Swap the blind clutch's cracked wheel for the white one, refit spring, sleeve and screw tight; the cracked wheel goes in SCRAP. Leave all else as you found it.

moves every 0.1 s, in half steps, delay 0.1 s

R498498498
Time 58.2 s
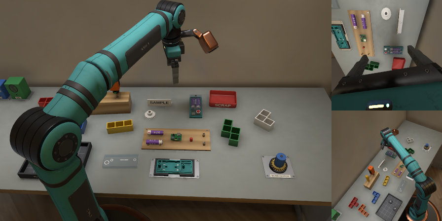C543 R498655470500600500482500598110

B499495500
B496483500
B492467500
B489453500
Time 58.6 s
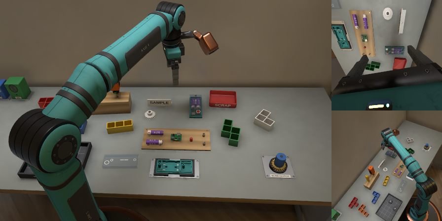C543 R498655467500600499482501598110

B488447500
B489449500
B491458500
B494473500
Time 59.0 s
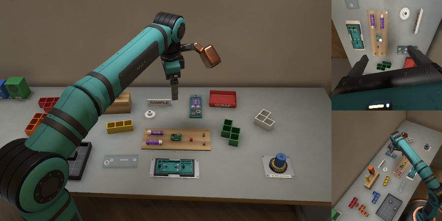C543 R497655444500600500482500598110

hold
R498498502
hold
hold
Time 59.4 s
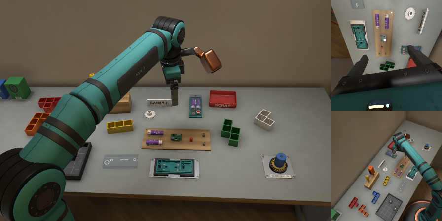C543 R497655441500600500482500598110

hold
hold
hold
R480496499500502500500
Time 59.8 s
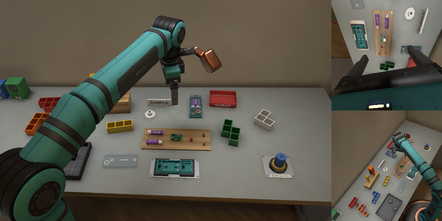C543 R497655440500600500482500598110

R456494503
R424492508500504500500
R401490511500506500500
R385488515500508500500
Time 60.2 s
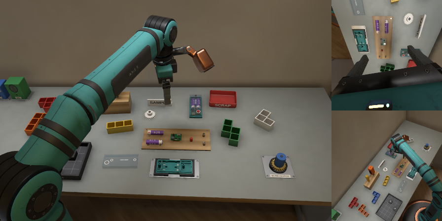C543 R489654441500600500484500599110

R375488515502508500500
R371488516502508500500
R371488516500508500500
R371488516500510502500
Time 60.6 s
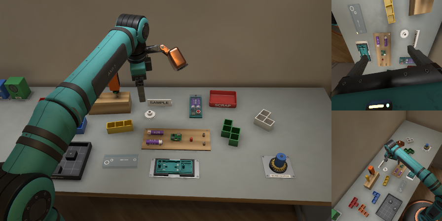C543 R468653444501600500489500599110

R371488516500510502500
R369488516500510502500
R371488516500508502500
R377488515500508502500
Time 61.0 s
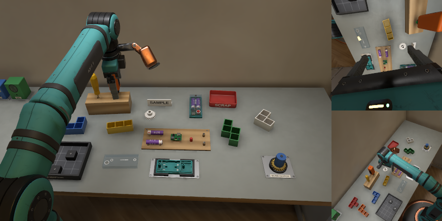C543 R446651447501600500495500600110

R387490512500506502500
R409492511500506502500
R432494507
R460496503
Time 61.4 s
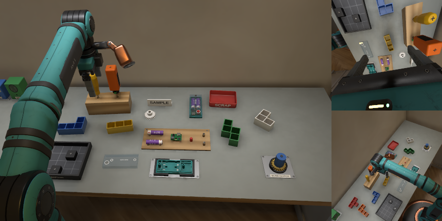C543 R427650450501600500499500600110

hold
R494496498
hold
hold
hold
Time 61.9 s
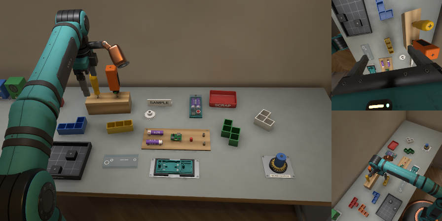C543 R424649450500600500499500600110

hold
R498496496
hold
R496496496
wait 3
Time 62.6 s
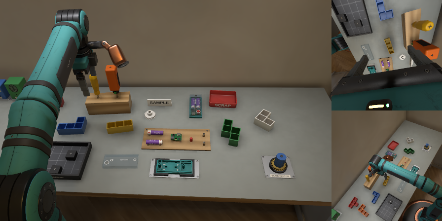C543 R424649450500600500499500600110

R507494519
R518490547500500500486
R530490586
R538492611500500498470
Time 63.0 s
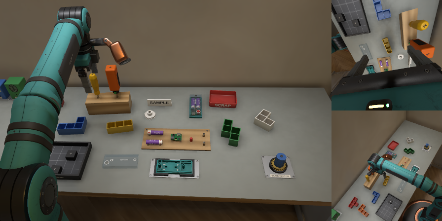C543 R425648455500600500499500600098

R543494625
R543496623502500500493
R538498601502500500500
R528498574
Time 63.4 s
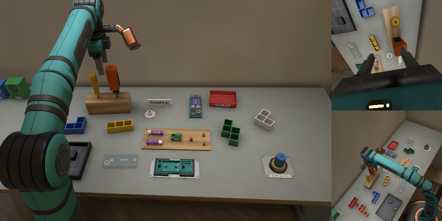C543 R433648476500600500499500600071

R513498541
hold
hold
hold
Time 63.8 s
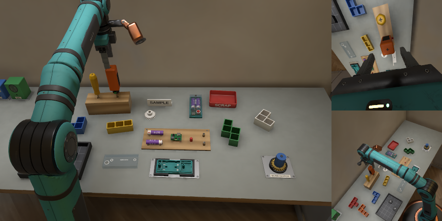C543 R436648484500600500499500600071

hold
R498518498500498500500
R498540498
R500564498
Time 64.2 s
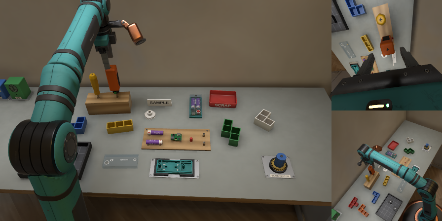C543 R436649484500600500498500600071

R500576498500498500500
R500578498
R498574498
R498560498
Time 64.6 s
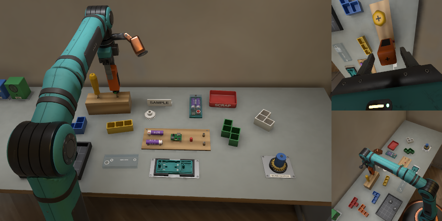C543 R436663484500600500497500600071

R498546498
R498526496
hold
hold
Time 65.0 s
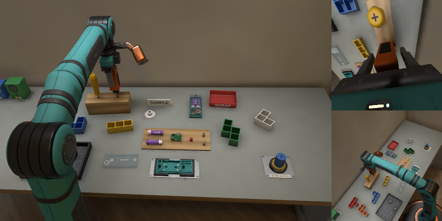C543 R436671484500600500497500600071

hold
R498496498500500500460
R498496498500500500460
R500498498500500500460
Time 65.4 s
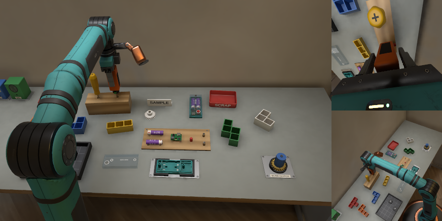C543 R436670484500600500497500600053

R500498498500500500460
R500498498500500500490
R498498498500500498490
R498498498500500498490
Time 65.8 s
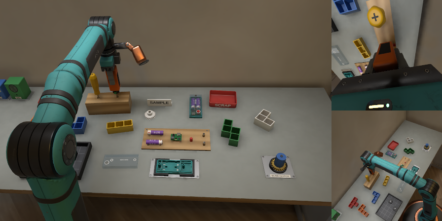C543 R436670484500600500497500600042

hold
hold
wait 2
R500498498502512500500
R500498498502526500500
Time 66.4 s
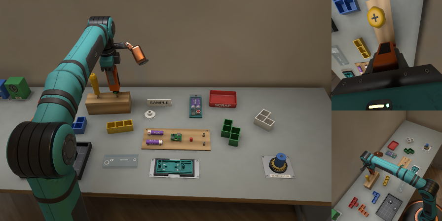C543 R436670484500600500497500600042

R500498498500546500500
R498498498500562498500
R498498498500572498500
R498498496500578500500
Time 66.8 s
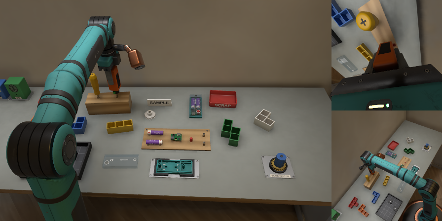C543 R436670484500600500526500597042

R500498496500578500500
R500498498500580500500
R498498498500580500500
R498498498498578500500
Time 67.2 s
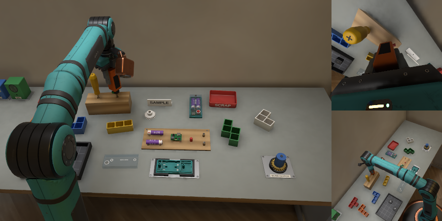C543 R436670484500600501567500574042

R498498498500574500500
R498498498500570500500
R498498496500556500500
R498498496500542500500
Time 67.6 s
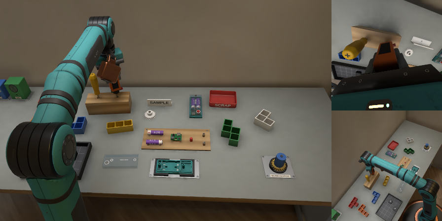C543 R436670484500600500593499537042

hold
R500498498498510502500
hold
hold
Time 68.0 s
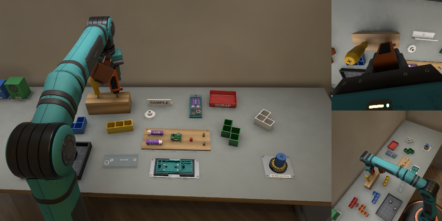C543 R436670484500600501597500524042

R498498496500500500500
hold
hold
R498498498498500500530
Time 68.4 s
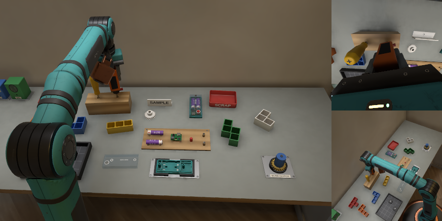C543 R436670484500600501597500524042

hold
hold
R498498496500500500500
R498492496
